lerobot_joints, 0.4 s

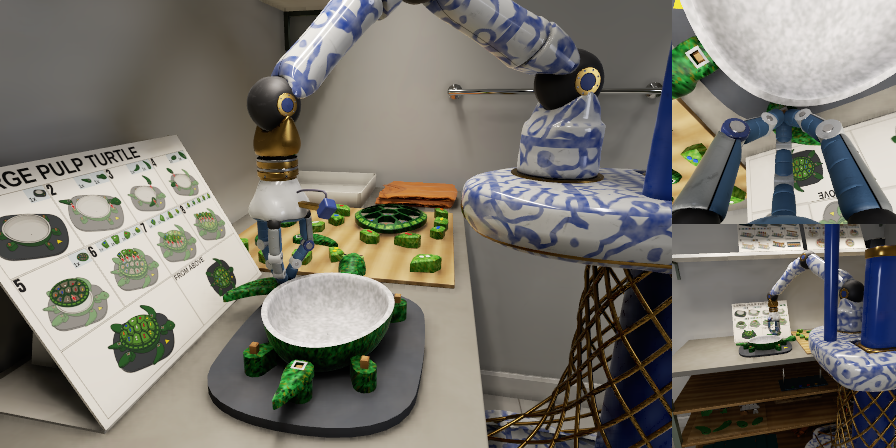R joints -22 54 20 83 -23 48 14, 502 312 873, -1 -1 -100, 81 59 -1, 0, tips 0 -8 148, 7 4 148, -7 4 148. Torso joints 590. Base. Camera 273 926 1149, 22 -93 -29, -97 -23 -1
{"j1.pos": -22.1, "j2.pos": 54.1, "j3.pos": 20.5, "j4.pos": 82.8, "j5.pos": -22.6, "j6.pos": 47.6, "j7.pos": 14.3, "grip.pos": 0, "thumb_x.pos": 0.0, "thumb_y.pos": -8.3, "thumb_z.pos": 147.6, "index_x.pos": 6.7, "index_y.pos": 4.4, "index_z.pos": 148.0, "middle_x.pos": -6.8, "middle_y.pos": 3.6, "middle_z.pos": 147.9, "t1.pos": 590.1, "forward.pos": 0.0, "left.pos": 0.0, "turn_left.pos": 0.0}

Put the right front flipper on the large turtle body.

{"j1.pos": -21.8, "j2.pos": 52.8, "j3.pos": 20.9, "j4.pos": 83.1, "j5.pos": -22.1, "j6.pos": 48.7, "j7.pos": 14.0, "grip.pos": 27, "thumb_x.pos": 0.0, "thumb_y.pos": 20.2, "thumb_z.pos": 127.1, "index_x.pos": -28.5, "index_y.pos": -16.5, "index_z.pos": 114.9, "middle_x.pos": 27.4, "middle_y.pos": -15.6, "middle_z.pos": 115.5, "t1.pos": 590.8, "forward.pos": 0.0, "left.pos": 0.0, "turn_left.pos": 0.0}
